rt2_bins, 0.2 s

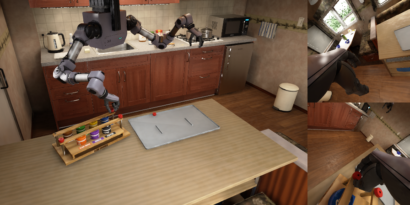R 413 -399 964, 1 0 -100, 19 98 0, 18, tips 14 31 124, 22 64 125, 5 62 124, -11 40 64, -27 38 58. L 539 459 1214, 0 0 -100, -100 -1 0, 66, tips 15 -6 125, 24 -88 125, 5 -87 126, -11 -40 66, -27 -38 59. Base. Camera 1322 -1231 1673, -51 72 -48, 81 58 1

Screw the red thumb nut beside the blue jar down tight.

0 128 127 128 127 128 47 250 129 131 126 128 126 127 128 126 127 128 128 127 128 128 128 128 128 128 128 128 128 79 128 128 128 128 128 128 128 128 128 128 128 128 128 128 128 128 128 128
